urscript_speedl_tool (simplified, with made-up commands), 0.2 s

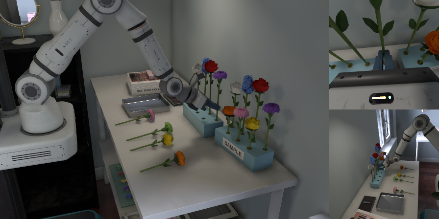R 203 537 1143, 81 51 27, 32 1 -95, 4. Camera 660, 0 43 90, 100 1 0

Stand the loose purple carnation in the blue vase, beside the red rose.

speedl(in_tool([-0.070, 0.002, 0.042, 0.00, 0.00, 0.00]), a=5)
rq_move(254)
